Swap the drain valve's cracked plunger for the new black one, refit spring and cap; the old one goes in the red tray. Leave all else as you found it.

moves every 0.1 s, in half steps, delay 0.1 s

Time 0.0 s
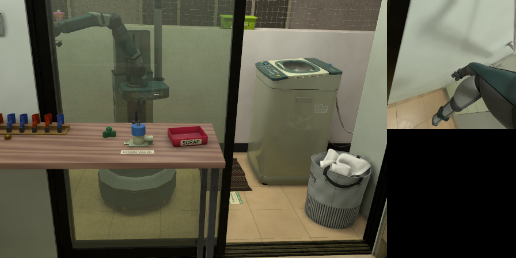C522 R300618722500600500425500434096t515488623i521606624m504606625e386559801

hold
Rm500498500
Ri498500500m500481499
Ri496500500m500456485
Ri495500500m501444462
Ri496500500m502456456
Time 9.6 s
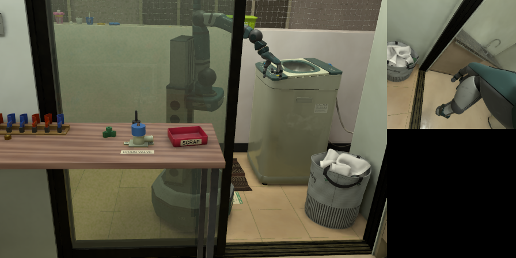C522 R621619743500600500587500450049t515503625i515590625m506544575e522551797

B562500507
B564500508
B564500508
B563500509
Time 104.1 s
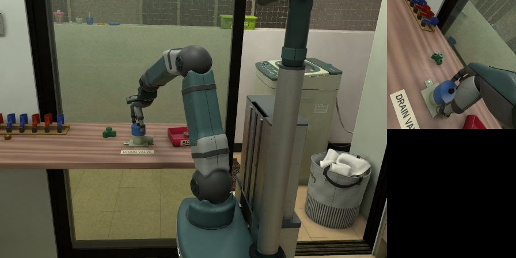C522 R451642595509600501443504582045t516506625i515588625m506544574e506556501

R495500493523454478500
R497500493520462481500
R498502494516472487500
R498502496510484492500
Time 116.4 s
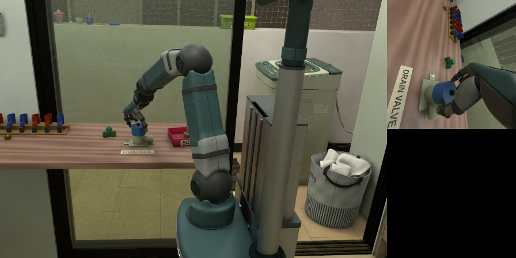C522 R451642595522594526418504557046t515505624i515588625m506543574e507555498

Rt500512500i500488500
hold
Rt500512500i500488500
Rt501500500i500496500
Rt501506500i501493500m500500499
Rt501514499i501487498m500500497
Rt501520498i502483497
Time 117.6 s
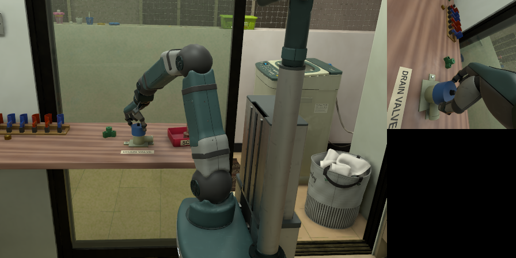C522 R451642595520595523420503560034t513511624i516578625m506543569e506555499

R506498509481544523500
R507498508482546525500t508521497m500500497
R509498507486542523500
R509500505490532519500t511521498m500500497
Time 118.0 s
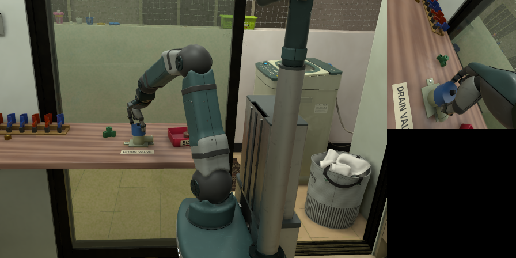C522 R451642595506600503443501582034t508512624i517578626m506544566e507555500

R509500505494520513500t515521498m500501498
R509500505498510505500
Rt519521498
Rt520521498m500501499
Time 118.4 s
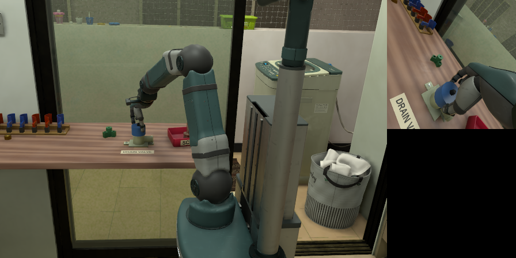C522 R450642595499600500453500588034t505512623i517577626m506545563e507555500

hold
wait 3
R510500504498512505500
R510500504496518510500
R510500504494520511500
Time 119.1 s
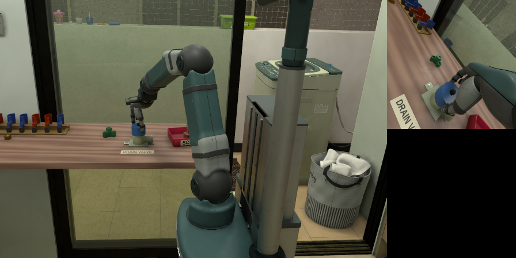C522 R450642595497600499456500590034t504513623i517577626m506545562e507555500

R513500506494520511500
R513500506497516508500
hold
hold
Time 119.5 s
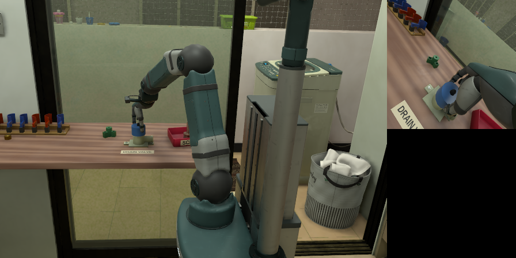C522 R450642595491599496465500594032t501514623i518577626m506545562e507555500

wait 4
Rt513510501i499491499
Rt500501500i500499500
Rt500498500i500502500
Rt501496500i500504500
Rt506489501i499511500m500499503
Rt511483501i498520499m500499506
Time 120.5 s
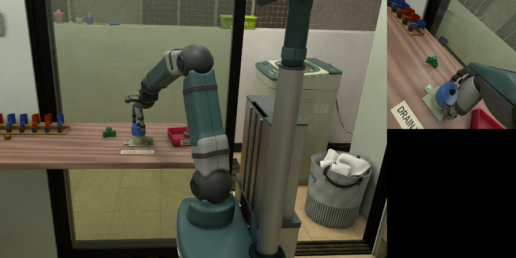C522 R451642595490599496466500594037t500511622i519580626m506545562e507555500

Rt511488501i497515499
Rt510494501i498508499m500500506
Ri498500500m500500506
Rt504500501
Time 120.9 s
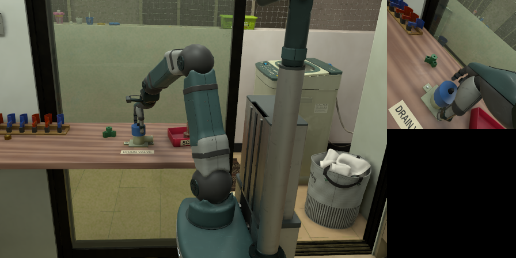C522 R452642596490599496467500594058t511497624i516597625m506544568e508555500

R500492500m500500504
R499476498502498499500
R499454498501496497500
R499430498500494496500
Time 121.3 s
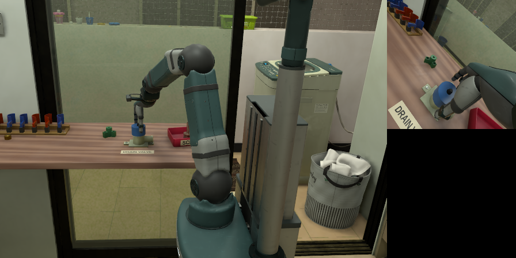C522 R452640596490599497466500594058t515497625i515596626m506544574e508555499

R500416496500494496500
R504410490503494497500
R512412476503494497500
R520418459500496496500
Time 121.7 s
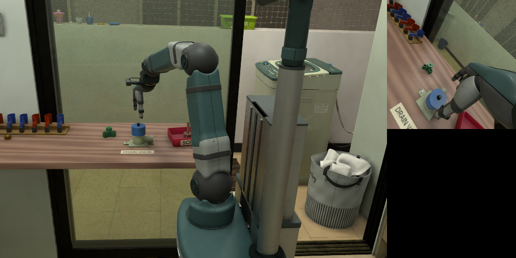C522 R452623594493600498462499593058t515497625i515596626m506544574e511553494

R529432443
R537450431499498498500
R536466434
R525478451
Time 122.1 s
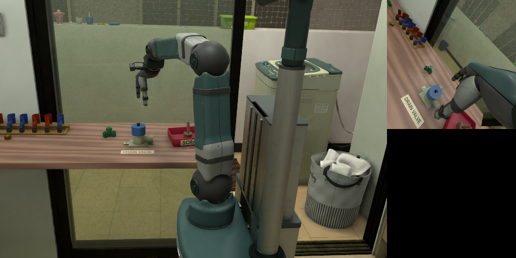C522 R458608583495600498460500592057t515497625i515596626m506544574e518550481

R515490472
hold
hold
R500500500
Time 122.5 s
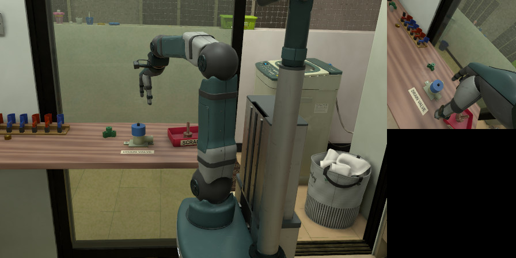C522 R462605576495600498460500591057t515497625i515596626m506544574e521549473

hold
hold
hold
hold
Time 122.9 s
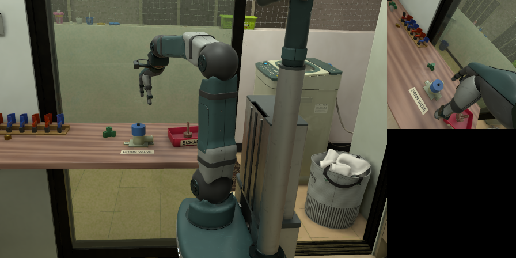C522 R462605575495600498460500591057t515497625i515596626m506544574e521549473

hold
hold
hold
hold
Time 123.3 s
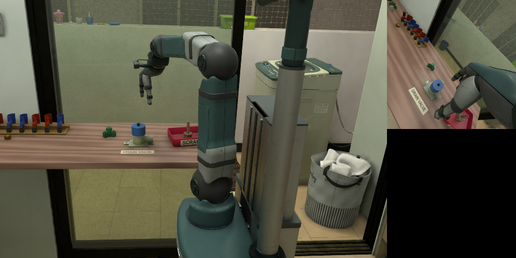C522 R462605575495600498460500591057t515497625i515596626m506544574e521549473

hold
hold
hold
hold
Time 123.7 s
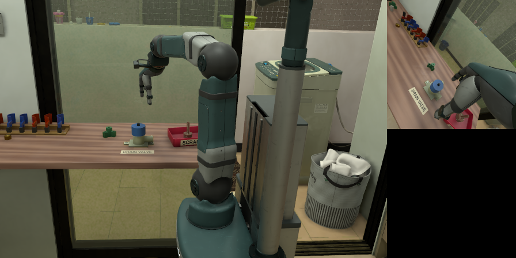C522 R462605575495600498460500591057t515497625i515596626m506544574e521549473

done
